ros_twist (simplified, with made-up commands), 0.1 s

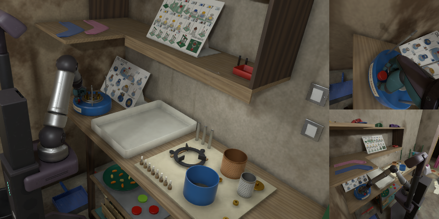R 427 490 88, 0 -1 -100, 60 80 -1, 25, tips 15 19 124, 15 74 126, 6 43 74, -10 40 66, -21 39 60. Base. Camera -363 -1188 1008, 61 64 -46, 75 -65 9

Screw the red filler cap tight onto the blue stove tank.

twist: {linear: {x: 0.000, y: 0.000, z: 0.000}, angular: {x: 0.00, y: 0.00, z: 0.00}}
gripper: {position: 0.024}
thumb: {thumb_x: 0.000, thumb_y: 0.000, thumb_z: 0.000}
index: {index_x: 0.000, index_y: 0.000, index_z: 0.000}
middle: {middle_x: 0.000, middle_y: 0.000, middle_z: 0.000}
ring: {ring_x: 0.000, ring_y: 0.000, ring_z: 0.000}
little: {little_x: 0.000, little_y: 0.000, little_z: 0.000}
cmd_vel: {linear: {x: 0.000, y: 0.000}, angular: {z: 0.00}}
